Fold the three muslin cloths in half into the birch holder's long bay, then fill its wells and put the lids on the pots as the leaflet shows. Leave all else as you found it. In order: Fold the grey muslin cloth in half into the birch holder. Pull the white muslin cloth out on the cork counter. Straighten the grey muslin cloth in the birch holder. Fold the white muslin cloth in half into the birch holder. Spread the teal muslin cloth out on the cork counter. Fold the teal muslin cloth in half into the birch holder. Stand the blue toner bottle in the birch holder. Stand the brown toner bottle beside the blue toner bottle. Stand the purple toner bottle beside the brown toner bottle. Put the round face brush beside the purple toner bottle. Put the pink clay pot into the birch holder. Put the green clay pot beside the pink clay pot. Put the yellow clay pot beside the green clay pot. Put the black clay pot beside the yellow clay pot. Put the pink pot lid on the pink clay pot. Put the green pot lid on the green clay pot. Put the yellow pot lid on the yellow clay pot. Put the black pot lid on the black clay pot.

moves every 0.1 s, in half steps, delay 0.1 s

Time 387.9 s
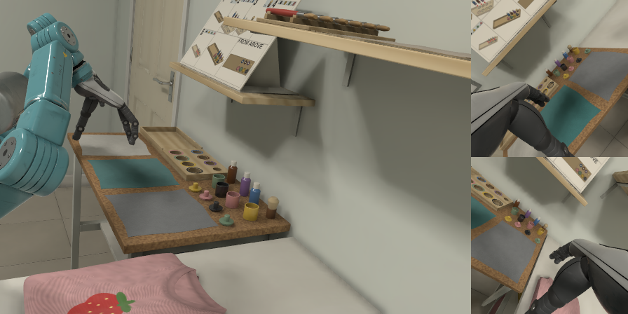C518 R439578483500600500595500532096t515488623i521606624m504606625e427572417 L397581568500600500405500467096t515512623i521394624m504394625e348577611

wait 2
R500502500
Re500496496 L500502500e496496502
Re500492494 Le492494505
R500500500e497490492 Le490490505
Re497490490 L502502502e490490505
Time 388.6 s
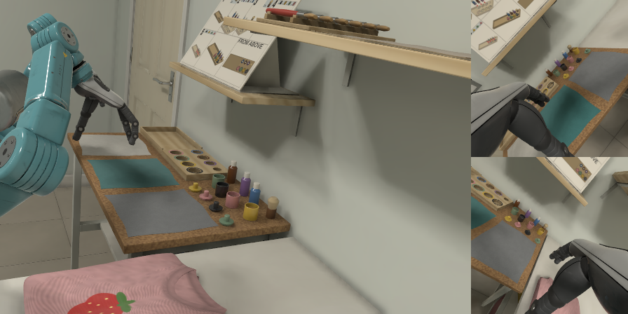C518 R439578483500600500595500533096t515488623i521606624m504606625e427572416 L397581568500600500405500468096t515512623i521394624m504394625e347576612

Re497488490 Le488488505
Re497486488 Le486486505
R500502500e495484486 Le486484507
Re495482486 L500502500e484482507
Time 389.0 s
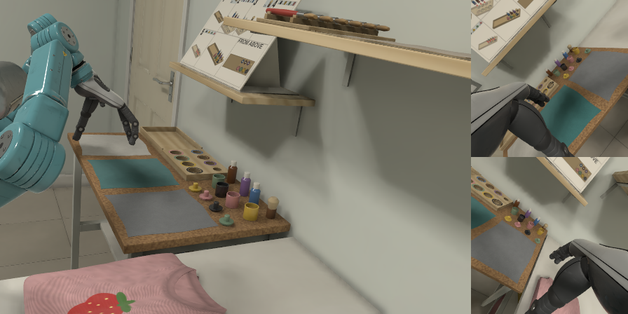C518 R439578483500600500595500532096t515488623i521606624m504606625e426569414 L397581568500600500405500467096t515512623i521394624m504394625e344573613

Re495482486 Le482480505
Re493480486 Le480478505
Re493478484 Le480478505
Re491476485 Le480476505
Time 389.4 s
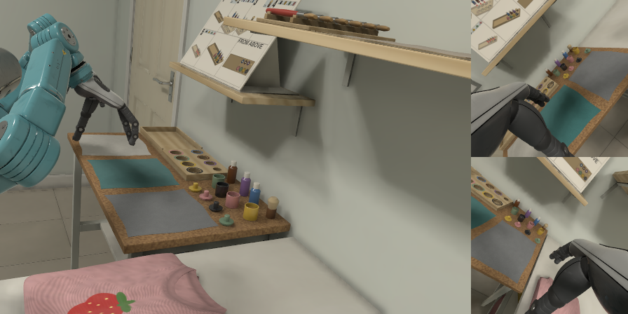C518 R439578483500600500595500532096t515488623i521606624m504606625e425564410 L397581568500600500405500467096t515512623i521394624m504394625e340568614

Re491476485 Le480476505
Re491476487 Le482476503
Re493478486 Le482476503
Re491476489 Le482474503
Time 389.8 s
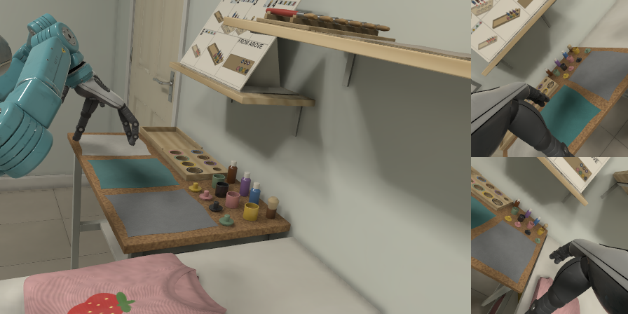C518 R439578483500600500595500532096t515488623i521606624m504606625e423560408 L397581568500600500405500467096t515512623i521394624m504394625e337564615

Re491474489 Le482472503
Re489474489 Le482472501
Re491476489 Le484474501
R500500500e491476491 L500500500e484474501
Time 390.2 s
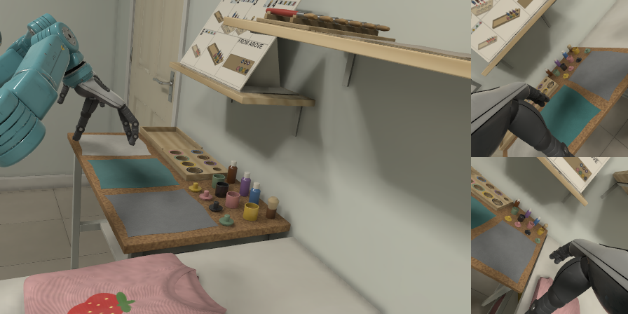C518 R439578483500600500595500532096t515488623i521606624m504606625e422554406 L397581568500600500405500467096t515512623i521394624m504394625e333558615

Re491474491 Le486474501
Re491474491 Le486472501
Re489472491 Le484470499
Re491476493 L500498500e486474499
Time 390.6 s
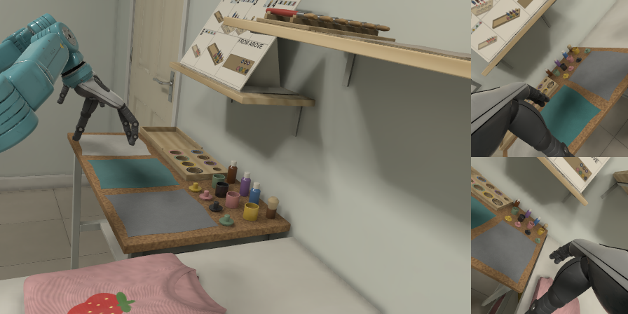C518 R439578483500600500595500532096t515488623i521606624m504606625e420549404 L397581568500600500405500467096t515512623i521394624m504394625e330553616

R500498500e494480494 Le490478501
R500498500e494478494 L500498500e490476501
Re494480494 Le490478501
Re496486496 Le494484500
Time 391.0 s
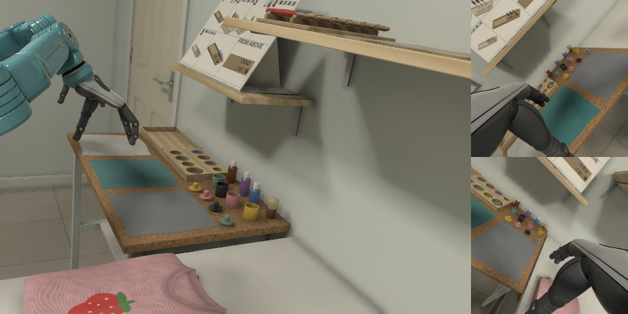C518 R439578483500600500595500532096t515488623i521606624m504606625e418544402 L397581568500600500405500467096t515512623i521394624m504394625e327547615

R500500500 L500500500
Re496490498 Le496490498
Re496490498 Le496490498
hold
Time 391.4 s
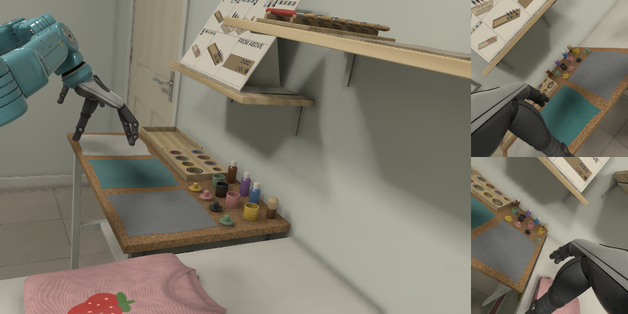C518 R439578483500600500595500532096t515488623i521606624m504606625e417542402 L397581568500600500405500467096t515512623i521394624m504394625e326545615

hold
hold
hold
hold
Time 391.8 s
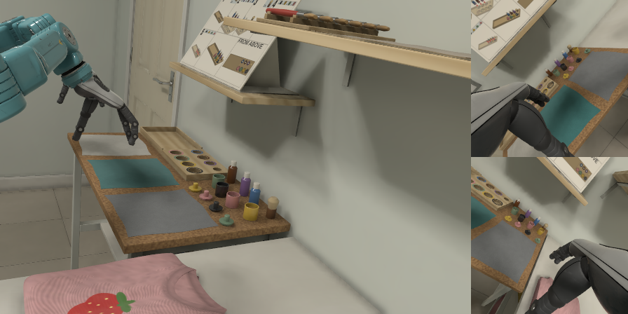C518 R439578483500600500595500532096t515488623i521606624m504606625e417541402 L397581568500600500405500467096t515512623i521394624m504394625e326544615

hold
hold
B505500503
B517500509
B531499517
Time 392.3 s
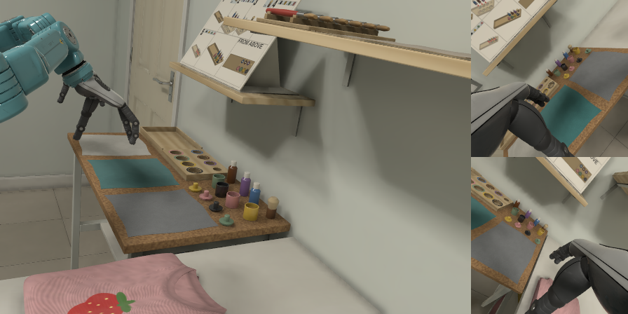C518 R439578484500600500594500533096t515488623i521606624m504606625e418541402 L397580569500600500406500467096t515512623i521394624m504394625e326544616

B544499524
B553499529
B557499531
B556500531
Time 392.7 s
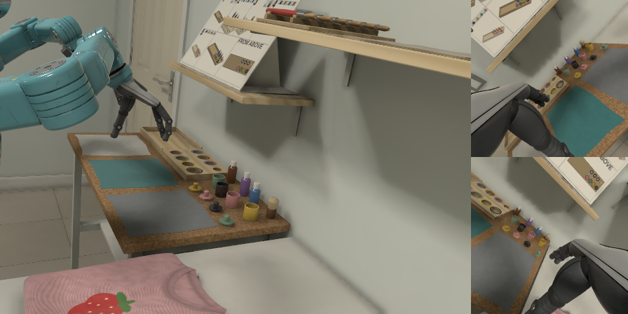C518 R458578500500600500592500540096t515488623i521606624m504606625e440541415 L410581582500600500409500460096t515512623i521394624m504394625e334544622

B552500529
B543500524
B530499517
B516499509
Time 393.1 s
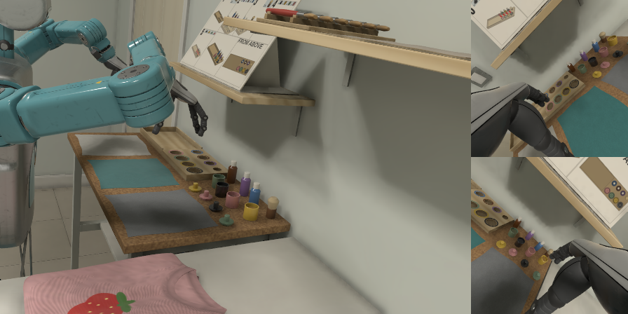C518 R477578520500600500588500548096t515488623i521606624m504606625e467541435 L422581597500600500412500452096t515512623i521394624m504394625e343544631

hold
hold
hold
hold
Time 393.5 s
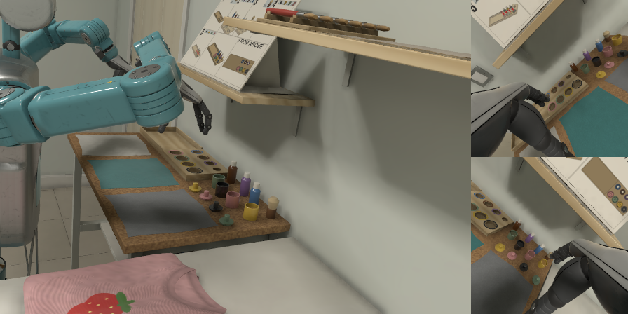C518 R478578521500600500588500548096t515488623i521606624m504606625e471541438 L422581598500600500413500451096t515512623i521394624m504394625e345544633

hold
hold
hold
R500506498t500505501i500495501m500494500 L505506492t500495501i500505501m500506500
R502512496t500511501i500489501m500489500 L511514483t500489501i500511501m500511500
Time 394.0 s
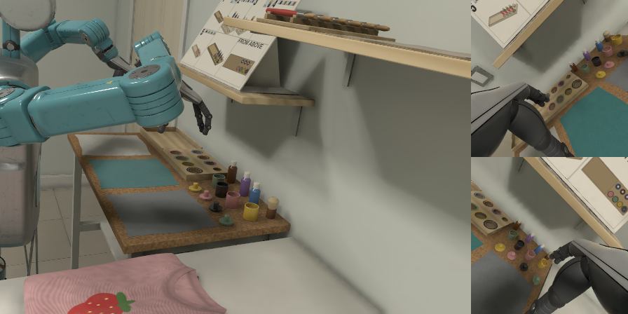C518 R478578522500600500588500548096t515488623i521605624m504606625e471541438 L422581598500600500413500451096t515512623i521395624m504394625e345544632

R501520492t500511501i500488501m500488500 L518520475t500489501i500512501m500512500
R501526490t500512500i500488500m500488500 L524526468t500488500i500512500m500512500
R501532488t500505500i500498500m500498500 L531534458t500495500i500502500m500502500
R503538486t500511501i500494501m500496500 L536540449t500489501i500506501m500504500
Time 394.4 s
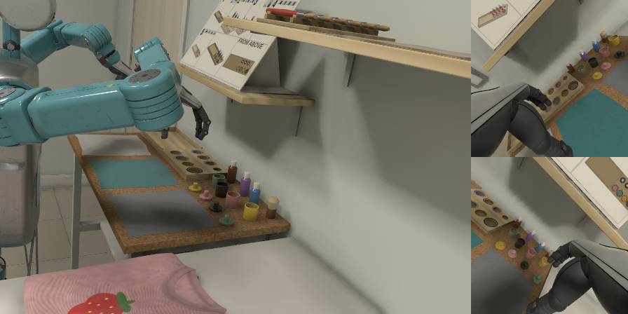C518 R479582520500600500587500548077t515500624i521592626m504593625e472543436 L426585593500600500413500451077t515500624i521408626m504407625e351543632

R503540484t500503500i500499500 L538542445t500497500i500501500
R503540484t500504500i500497500m500495500 L538542445t500496500i500503500m500505500e574494476
R501540486i500499499m500495500 L538542445i500501499m500505500e574496472
R501540486i500497500 L538542445i500503500e576504468
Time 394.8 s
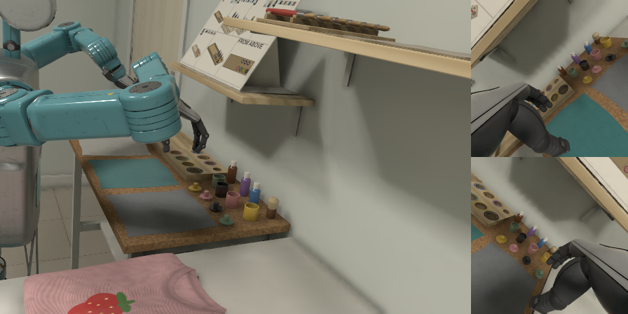C518 R479590517500600500587500548066t515507625i521588626m504589625e472548433 L434593582500600500413500451066t515493625i521412626m504411625e367542628

R503540486t500513499i500492500m500496499 L538542445t500487499i500508500m500504500e574508466
R503542484t500500499i500498500m500499500 L536542447t499500500i500502500m500501500
R501540484t500498500i500501500 L536542445t500502500
R501542484 L538542445i500497500m500499500
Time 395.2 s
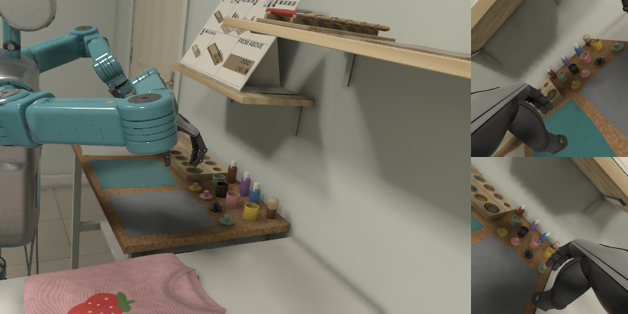C518 R480599514500600500588500548054t515515624i521582626m504585625e472552429 L442602571500600500413500451054t515485624i521418626m504415625e383543621

R503544484 L538542447t500503500
R505550482t500499500e495520480 L536544449
R503562482e495522482 L532546451
R503570482 L529552456
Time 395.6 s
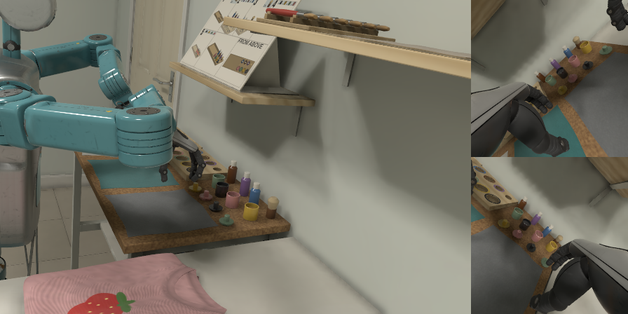C518 R480608510500600500588500548062t515509624i521586626m504585625e471557426 L450612559500600500413500451062t515491625i521415626m504415625e396548612

R503576484 L524560466
R501576490 L516566475e526534476
R502566494 L511562483
R502554496 L505554490
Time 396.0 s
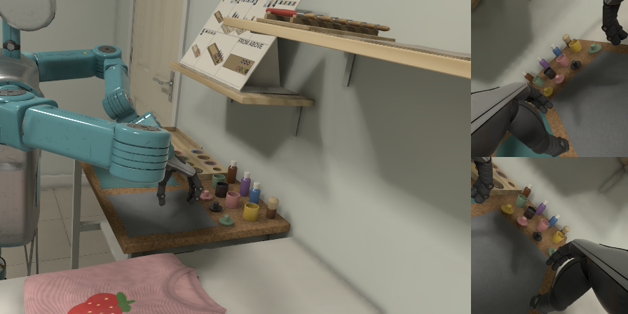C518 R481624507500600500587500548062t515508624i521586626m504585625e470564423 L455624552500600500413500451062t515492625i521415626m504415625e404555604

R502540498 L504540494
R500530500 L502530496
R500516500 L502516498
hold
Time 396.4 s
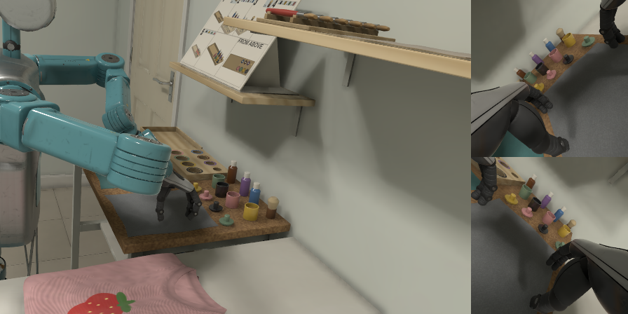C518 R481633507500600500588500548062t515508624i521586626m504585625e471569423 L456633550500600500413500451062t515492625i521415626m504415625e407561602

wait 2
R500500500
R500502500 L500502500
R500504500 L500506500
R500506500 L500506500
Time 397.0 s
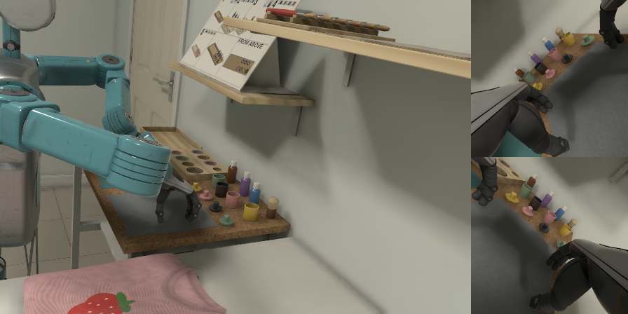C518 R481634507500600500588500548062t515508624i521586626m504585625e471569423 L456634550500600500413500451062t515492625i521415626m504415625e407562602

R500506500 L500506500
R500506500 L500506500
L500506500
R500504500 L500506500
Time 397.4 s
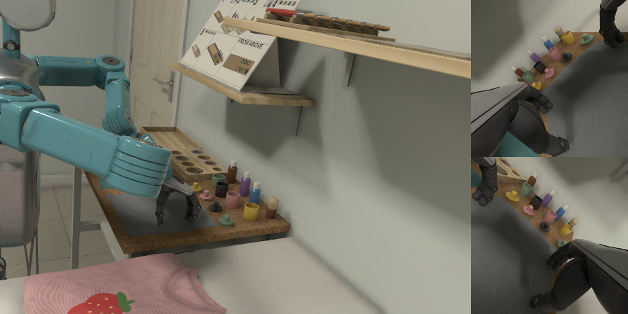C518 R481635507500600500588500548062t515508624i521586626m504585625e471570424 L456635550500600500413500451062t515492625i521415626m504415625e407563602

R500506500 L500506500
R500506500 L500506500
R500504500 L500504500
L500504500
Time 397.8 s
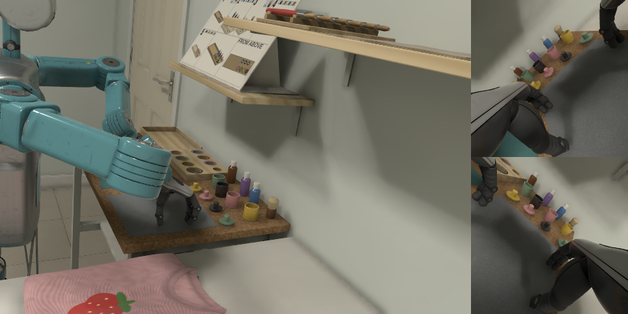C518 R481636507500600500588500548062t515508624i521586626m504585625e471570424 L456637550500600500413500451062t515492625i521415626m504415625e407564601

R500504500 L500504500
R500504500 L500506500
R500504500 L500506500
R500504500 L500506500
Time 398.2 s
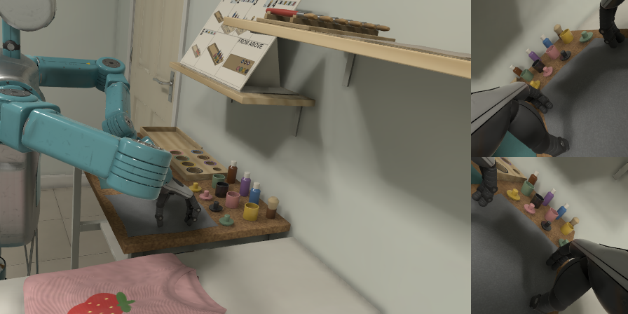C518 R481637507500600500588500548062t515508624i521586626m504585625e471571424 L456638550500600500413500451062t515492625i521415626m504415625e407564601

R500504500
hold
hold
hold
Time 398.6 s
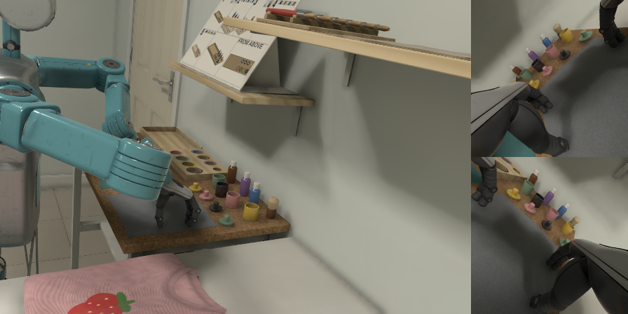C518 R481638507500600500588500548062t515508624i521586626m504585625e471571424 L456638550500600500413500451062t515492625i521415626m504415625e407565601

R500502500 L500502500
R500504500 L500504500
R500504500 L500506500
R500504500
R500504500
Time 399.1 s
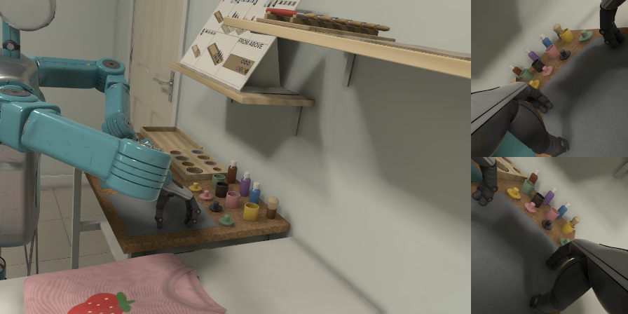C518 R481638507500600500588500548062t515508624i521586626m504585625e471571424 L456638550501600500413501451062t515492625i521415626m504415625e407565601

R500504500
R500506500
Rm500501500 L500508500
hold
L498506500m500499501
Li500499500
Rm500501501 L500506500i500499499
Ri500500499
Li500501500
Lt501501499
hold
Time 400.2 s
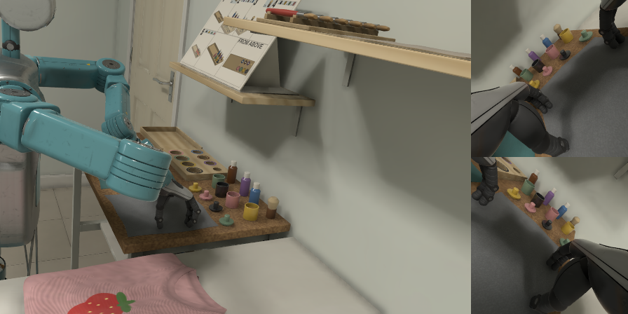C518 R481638507501600500588499548062t515508624i521585625m504585625e471572424 L456638550501600501413501451062t515492625i521414625m504415625e407565601

hold
Li500499500
Lt499500501m500498501
Rm500502500
hold
Rt500503500i500496500m500498500 Lt500496500i500503500m500502500
R500506500t500505500i500494500m500495500 Lt500496500i500505500m500505500
L500508500500502500500
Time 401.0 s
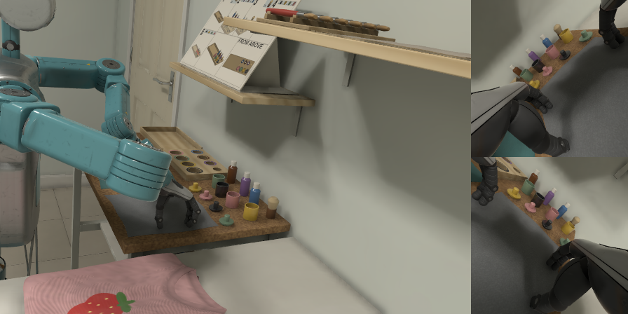C518 R481638507500600500588500548061t515508624i521584625m504585625e471572424 L456638550501600501413501451061t515492625i521416625m504415625e407565601

Ri500495500 Lt500495500i500505500
Rt500505500i500495500m500495500 L498506500t500500499i500505500m500505500
Li500505500m500505500
R500508498i500496500m500495500 Lt500501500i500505500
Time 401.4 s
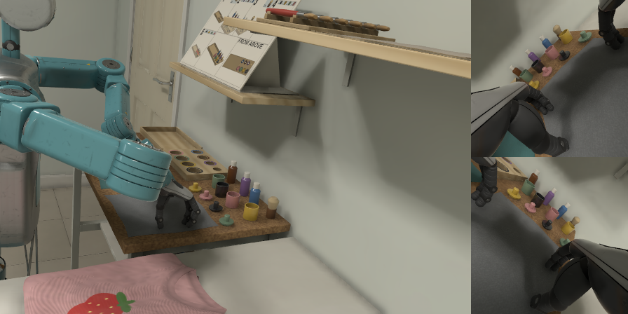C518 R481638507500600500587500548056t515509624i521577625m504583625e471572424 L457638550501600501412501452056t515491624i521422625m504417625e407565601

Rt500505500i500496500 Li500505500m500505500
R498506498t500501500m500500501 L496508500i500505500m501500500
Ri500497501 Li500505500
Ri500497501 Li500505500m500499500
